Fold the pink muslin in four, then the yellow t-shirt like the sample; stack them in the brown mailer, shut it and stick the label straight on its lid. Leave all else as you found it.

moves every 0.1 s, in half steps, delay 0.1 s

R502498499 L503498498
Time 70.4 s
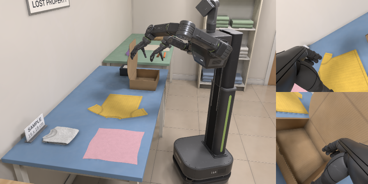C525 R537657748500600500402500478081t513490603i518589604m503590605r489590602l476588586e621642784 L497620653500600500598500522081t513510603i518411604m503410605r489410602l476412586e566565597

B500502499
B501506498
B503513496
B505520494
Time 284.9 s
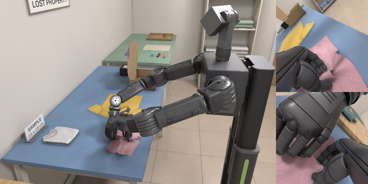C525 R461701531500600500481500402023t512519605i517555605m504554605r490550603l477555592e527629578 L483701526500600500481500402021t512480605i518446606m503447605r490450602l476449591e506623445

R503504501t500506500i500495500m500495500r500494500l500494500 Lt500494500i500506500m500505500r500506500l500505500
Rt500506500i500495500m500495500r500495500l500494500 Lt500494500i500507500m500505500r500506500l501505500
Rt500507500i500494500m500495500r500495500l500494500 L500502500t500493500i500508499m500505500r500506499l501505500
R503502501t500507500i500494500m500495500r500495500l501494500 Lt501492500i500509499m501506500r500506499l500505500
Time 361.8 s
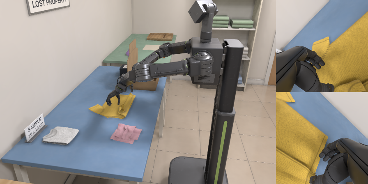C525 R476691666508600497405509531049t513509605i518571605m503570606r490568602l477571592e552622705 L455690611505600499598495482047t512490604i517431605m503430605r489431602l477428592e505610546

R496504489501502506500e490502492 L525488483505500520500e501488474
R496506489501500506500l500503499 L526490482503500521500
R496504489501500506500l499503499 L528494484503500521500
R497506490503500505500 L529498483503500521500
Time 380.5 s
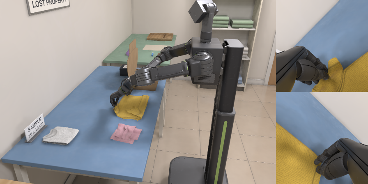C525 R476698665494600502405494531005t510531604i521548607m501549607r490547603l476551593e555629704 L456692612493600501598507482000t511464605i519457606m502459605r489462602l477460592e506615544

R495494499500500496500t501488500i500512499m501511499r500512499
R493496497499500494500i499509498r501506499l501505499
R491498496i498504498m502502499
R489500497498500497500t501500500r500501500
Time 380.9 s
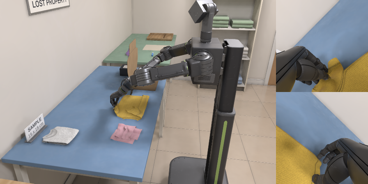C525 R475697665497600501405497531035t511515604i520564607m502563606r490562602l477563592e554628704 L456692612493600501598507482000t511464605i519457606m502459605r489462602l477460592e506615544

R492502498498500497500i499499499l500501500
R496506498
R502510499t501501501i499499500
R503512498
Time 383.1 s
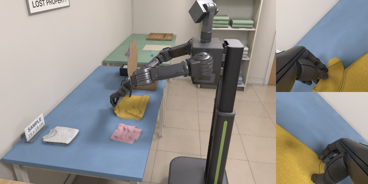C525 R473701664499600500405499531033t512516604i518562605m504563605r489563602l477565592e552630701 L456692612493600501598507482000t511463605i519457606m502459605r489462602l477460592e506615544

Rt501501500i500499500r500499500l500498500
R504504500t501505500i500495500m500496501r500495500l500494500
R506504499
R508504498i500495500m500496500r500495500l500495500
R508504498t500505500i500495500m500495500r500495500l500495500
R508504498i500495500m500495500r500495500l500495500
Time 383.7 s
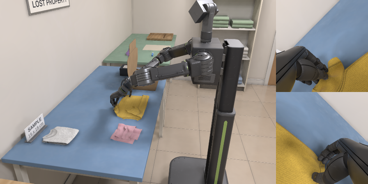C525 R474701664499600500405499531026t512520604i518557605m504559605r489558602l477559592e553630701 L456692612493600501598507482000t511463605i519457606m502459605r489462602l477460592e506615544

R508502498t500504500i500494500m500495500r500495500l500495500
R508504498t501504500i500494500m500495500r500495500l500495500
R508504498t501504500i500494500m499495500r500495500l500495500
R508504498t501505500i500494500m499495500r500495500l500495500
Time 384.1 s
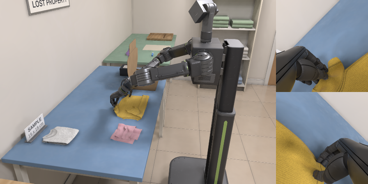C525 R475701664499600500405499531015t512524604i518551606m504553605r489551602l476552592e553630702 L456692612493600501598507482000t511463605i519457606m502459605r489462602l477460592e506615544

R510504497t500505500i500494500m500495500r500495500l500495500 Li496524487
R510502497t500505500i500493499m500495500r500494500l500495500
R508504498t500505500i500493498m500495500r500494500l501495500
R506504499t501505500i500494498m500494500r500494500l501495500
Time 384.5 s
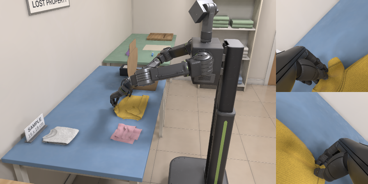C525 R476701663499600500405499531004t512529605i518544606m503547606r489545602l476546592e554631702 L456692612493600501598507482000t511463605i519457606m502459605r489462602l477460592e506615544

R506504499t501506500m500494500r500495500l501495500
Rt501502499i499499499m500493499l500497500
Rt501514495i498493497m501495497
Rt503528488i498485494m501492495
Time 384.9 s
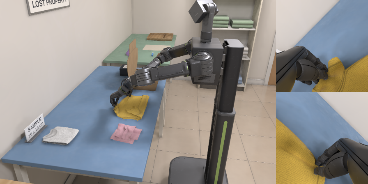C525 R476701663499600500405499531001t512529606i518543606m503542607r489538603l477540592e554631703 L456692612493600501598507482000t511463605i519457606m502459605r489462602l477460592e506615544

Rt506538479i498479490m502489493
Rt506539478i498478489
Rt506538478
Rt506538478
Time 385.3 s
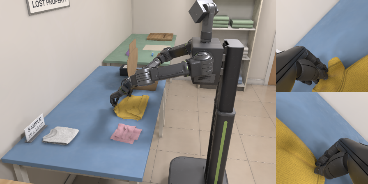C525 R477701663499600500405499531000t512531605i518543606m501542606r489538603l477540592e554631703 L456692612493600501598507482000t511463605i519457606m502459605r489462602l477460592e506615544

hold
Rm503488494
R502500499501500502500t506538478
R503496498502500503500i497478488
R503492498503500505500
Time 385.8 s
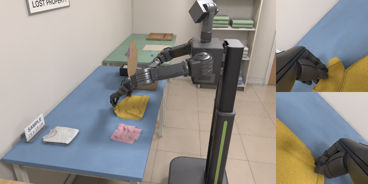C525 R477701663498600500405498531000t513532605i518543606m503542606r489538603l477540592e554631703 L456692612493600501598507482000t511463605i519457606m502459605r489462602l477460592e506615544

R505488497503500505500
R504486500503500505500
R506484499503500505500
Ri497477488
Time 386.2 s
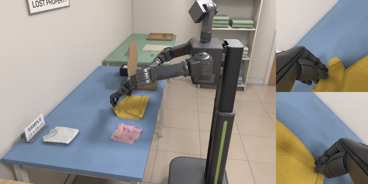C525 R477699663495600502405495531000t513532605i518543606m504542607r489538603l477540592e555631703 L456692612493600501598507482000t511463605i519457606m502459605r489462602l477460592e506615544

R503492498
R501496497499500503500
hold
hold
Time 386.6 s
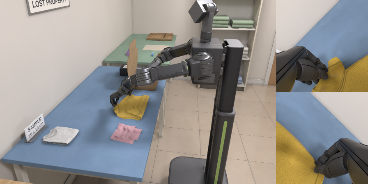C525 R477698663494600502405493531000t513532605i518543606m504542607r489538603l477540592e555630704 L456692612493600501598507482000t511463605i519457606m502459605r489462602l477460592e506615544

R502498499501500502500 L506492499501500502500
R504498500502500503500 L511486498501500506500
R504498500502500508500 L516476495502500508500
R506496499504500511500 L520472495502500511500e498484485
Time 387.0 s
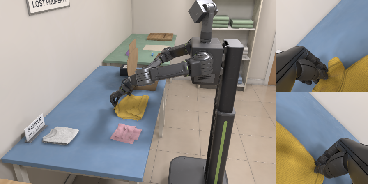C525 R477698663492600503405492531000t513532605i518543606m504542607r489538603l477540592e556630704 L456691612491600502598509482000t511463605i519457606m502459605r489462602l477460592e506615543

R506496499505500513500 L527472495503500512500
R506496499505500513500 L534476494504500514500
R506498499504500514500 L542482492503500517500
R506498499505500516500m501487492 L546488491502500515500
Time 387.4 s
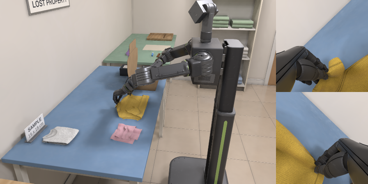C525 R478697663484599506406484531000t513532605i518543606m504542607r489538603l477540592e557632705 L461686611484599503597517482000t511463605i519457606m502459605r489462602l477460592e506613539

R508498498505500516500 L549492489502500515500
R508498498505500516500 L550496491504500514500e503508489
R509498499504500514500m502488493 L549502489504500514500
R509500499504500514500 L548508490504500514500
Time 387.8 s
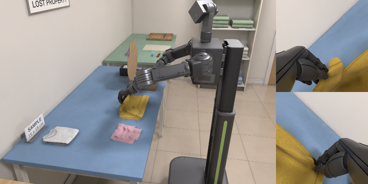C525 R478697663475597508408474530000t512533605i518543606m502541606r489538603l477540592e559634705 L469685610474597505595526483000t511463605i519457606m502459605r489462602l477460592e507614536

R508500498505500513500 L546518491502500515500
R508502498505500513500 L544526492502500515500
R508502498506500515500 L540530493501500513500
R508502498505500516500 L537532492503500512500e508534509
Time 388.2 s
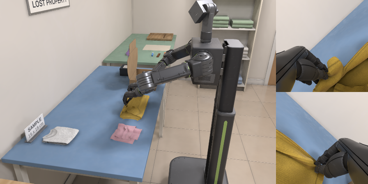C525 R479697663468594511411466530000t512533605i518543606m502541606r489538603l477540592e561636705 L476688608466594507592535483000t511463605i519457606m502459605r489462602l477460592e508618535

R508502498505500516500 L535534496503500512500e512544505
R508502498504500514500e503506498 L530532499504500511500e541596471
R506500499503500510500 L520528495501500509500e553608459
R505500497502500508500 L511522491500498507500e549586464
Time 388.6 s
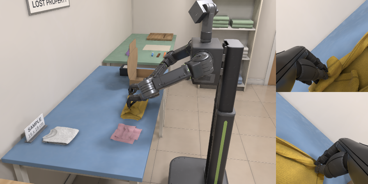C525 R480698663459590514414457528000t512533605i518543606m502541606r489538603l477540592e562638705 L482694608460591508590541484000t511463605i519457606m502459605r489462602l477460592e510627534

L507512491
L502506496
L501502497501500502500
hold
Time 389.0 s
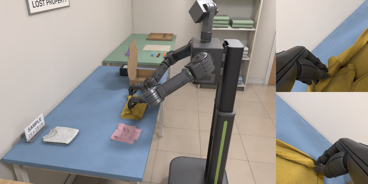C525 R481698663457589514415455528000t512533605i518543606m502541606r489538603l477540592e563638705 L483696607457590508589543484000t511463605i519457606m502459605r489462602l477460592e517638530

hold
Lt507462477l499500500
Rt504526486i498485493m502495496r500505500l499504501 Lt505473486i497515492m502504496r500495500l498496500
Rt501506496i499502499m501506498r500510501l499511501 Lt503497497i499497500m501492500r500487501l498488501
Rt501491500i499507499m501514499r499514500l499516501 Lt501514499i499487499m501488500r500483501l500483500
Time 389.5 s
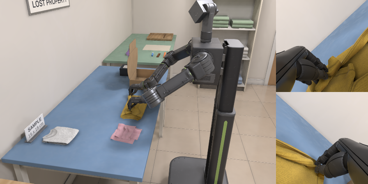C525 R481698663457589514415455528000t512533605i518544606m503542606r489539602l476541592e563638705 L482696607457590508589544484000t511463605i519456606m502458605r489461602l477459592e517638529

Rt501487501i500514500m500514500r500514500l501513499 Lt501518500i498487500m501486500r500485500l500487500
Rt501486501i500513499m500511500l501508499 Lt501518500i498487499m501489500l501494499
Rt500494500i500506500m500503500r501505500l501504499 Lt500508500i499495500m500495500l501496499
Lt500502500
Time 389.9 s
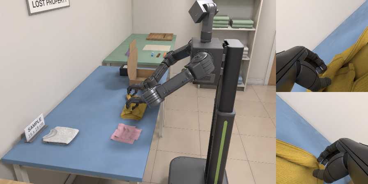C525 R480698663457589514415455528021t513523605i517557606m503557605r489555603l476557592e563638705 L482696607457590508589544484023t513478604i518443606m504443605r489443603l476443592e517638529

Rt500501500i500498500 Lt500499500
R504498500501500497500 L504498500501500497500
R506498499498500492500 L506498499498500492500
R511498498496500486500 L510498497496500486500
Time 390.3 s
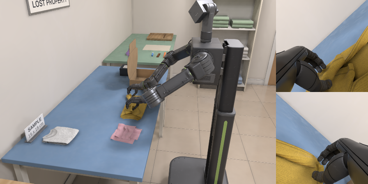C525 R481698663458590514415456528023t513522604i517557605m504557605r490557603l477559592e563638705 L483696607458590508589543484026t513480604i517441605m503442605r489442603l477440591e517638529

R517496497494500482500 L511496496496500481500
R526496496492500479500 L514496496498500480500
R532496495492500479500 L519496496497500479500
R534496494493500476500 L519496496497500479500
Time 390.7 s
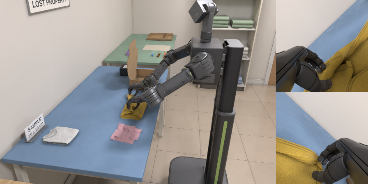C525 R484698663468594511411466530022t513522605i517556605m504557605r490557603l477559592e563636706 L485696607468595506593532483025t513479604i517441605m503442605r489442603l477440591e516637529

R529496494493500476500 L514494496497500479500
R519492496493500476500 L506488499497502479500
R508486498491500477500 L500482500496502477500
R499478498492500479500 L491472501496500477500e484468500
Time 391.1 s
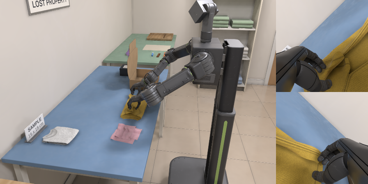C525 R489697662482598506407481531022t513522605i517556605m504557605r490557603l477559592e564634708 L487695606481598504596520482025t513479604i517441605m503442605r489442603l477440591e515635527

R499470498494500478500 L487466501496500477500e483466503
R499468498494500482500 L485464502496500481500e483466503
R500472500496498486500e490474506 L488470503498500485500
R500482500 L491480501
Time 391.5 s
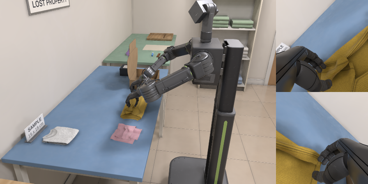C525 R489693662494600502405493532022t513522605i517556605m504557605r490557603l477559592e562630709 L485690607494600501598506482025t513479604i517441605m503442605r489442603l477440591e513629527

R502490499500500496500 L497488499
R502496499
hold
L502500499
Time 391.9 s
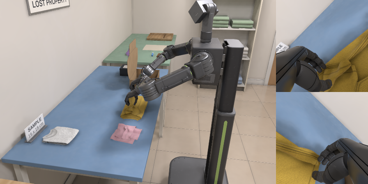C525 R489691662497600502405496531022t513522605i517556605m504557605r490557603l477559592e561628710 L484688607496600501598504482025t513479604i517441605m503442605r489442603l477440591e512627527

Rt500497500i500503500m500503500r500504499l500503500 Lt500503500i500497500m500497500r500496499l500496500
R497498499498500497500t500492500i500509500m500509500r500509499l500509500 L497500499498500497500t500509500i500492500m500491500r500491499l500491500
R492496498496500493500t500488500i500513500m500512500r500510500l501511500 L495498499499500494500t500511500i500489500m500489500r501489500l500489500e492484507
R483494499496500489500r500510500 L487498498497500488500e489474509
R478492499495500484500m500505500r500506500l500505500 L485498498497500483500r500496500e487470510
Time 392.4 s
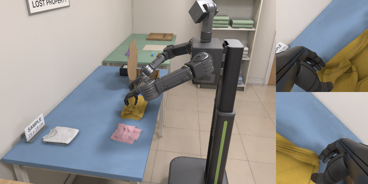C525 R488691662498600500405498532038t513515605i517565605m503565605r490564602l477567592e560627709 L484688607498600500598502482040t513487604i517434606m503434605r489434602l477432592e512626528

R476494498494500482500 L480498498496500481500e489476513
R474494499493500481500t500499500 L479498496495500480500e491482512
R474494499493500481500 L479498496497500479500e493484511
R474496499493500481500 L480498498497500479500e494490513
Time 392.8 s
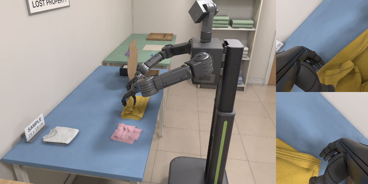C525 R484690662509600497406509531048t513509605i517570605m503570605r490570602l477572592e556626707 L481688606509600498598491482048t513491604i517430605m503430605r489430602l477429591e510622530

R474498499495500480500 L480500498497500479500e494492517
R474500499495500480500 L479500501497500479500
R474500499493500481500 L479504501497500479500
R477504500493500481500 L481506500497500479500
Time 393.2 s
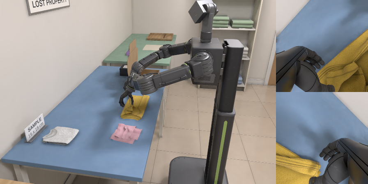C525 R480690662521597493408523531048t513509605i517570605m503570605r490570602l477572592e551624703 L477689606522597496596477482048t513491604i517430605m503430605r489430602l477429591e509620532

R484508500493500481500 L487512498496500481500
R490512499495500484500 L493516500498500485500
R496520500497500490500 L497524499498500489500
R500526500499500494500 L500526500499500494500
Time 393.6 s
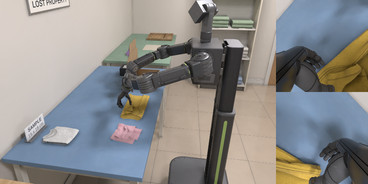C525 R476692662533594489411535530048t513509605i517570605m503570605r490570602l477572592e546625698 L475691606534594494592465483048t513491604i517430605m503430605r489430602l477429591e508621536

R502520499 L502520499
hold
hold
hold
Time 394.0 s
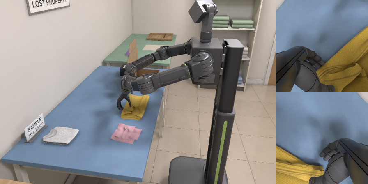C525 R476695662536593488412538529048t513509605i517570605m503570605r490570602l477572592e546626697 L475694606537593493591462483048t513491604i517430605m503430605r489430602l477429591e509623538

R506498499 L508498498
R511498498 L514498496
R517498497 L520498495
R523498496 L526498494
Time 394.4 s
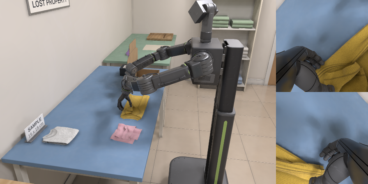C525 R477695662535593488412537529048t513509605i517570605m503570605r490570602l477572592e546626697 L476694606537593493591463483048t513491604i517430605m503430605r489430602l477429591e509623537

R526498494 L534500491
R531500493e510496513 L539500491
R533500492 L542500492
R531500493 L542498492
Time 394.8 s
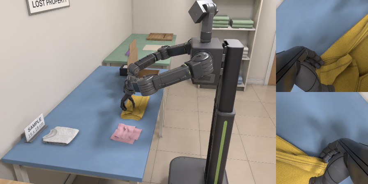C525 R482695661535593489412537529048t513509605i517570605m503570605r490570602l477572592e548626699 L482694605536593493591463483048t513491604i517430605m503430605r489430602l477429591e509623534

R531500493 L543498491e501494486
R529498494 L544498492e498488489
R529498494 L542498492e497480490
R529500494498500501500 L542498492501500502500e498484492
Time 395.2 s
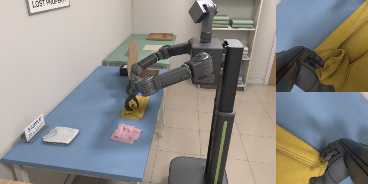C525 R487695660535593488412537529048t513509605i517570605m503570605r490570602l477572592e551626702 L489694604536593493591463483048t513491604i517430605m503430605r489430602l477429591e509623531

R529500494 L543500493e499492491
R529500494499500503500 L544500492e501498490
R527500495501500502500 L543498493501500502500e499492494
R526500494501500502500 L543498493e496482498
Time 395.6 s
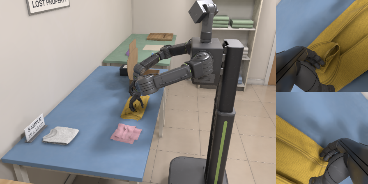C525 R491696659534593488411536529048t513509605i517570605m503570605r490570602l477572592e553626705 L496694602535593494592464483048t513491604i517430605m503430605r489430602l477429591e509621529

R525500495501500502500 L544500495e496482500
R525500495 L544500495500500500500e496486505
R523502496501500502500 L539500495501500502500e496486505
R520502495 L535500496e496486505
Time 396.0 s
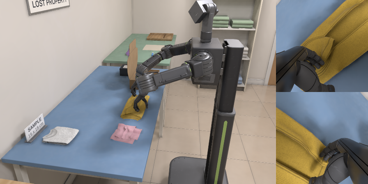C525 R495696658533594489411535529048t513509605i517570605m503570605r490570602l477572592e556626706 L503694602534594494592465483048t513491604i517430605m503430605r489430602l477429591e509618529

R517502497 L528500497e497490507
R512500497 L523500496
hold
hold
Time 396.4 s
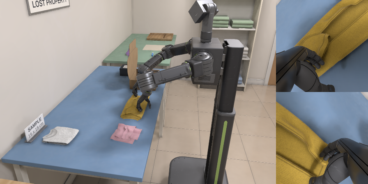C525 R498696658533594489411534529048t513509605i517570605m503570605r490570602l477572592e557626707 L508694601534594494592466483048t513491604i517430605m503430605r489430602l477429591e508616529

hold
hold
R503494498501498502500t500501500i500499500r500495500l500495500 L503494501499502503500t500498500m500501500r500504500l500503500
R503488498500496504500t500509499i500495500m500498500r500494500l500494500 L503488501501506506500t500492500i500503500m500502500
R505480497501492506500t500502500i500498500r500499500l500500499 L503482501501508509500t500497500i500502500r500502500
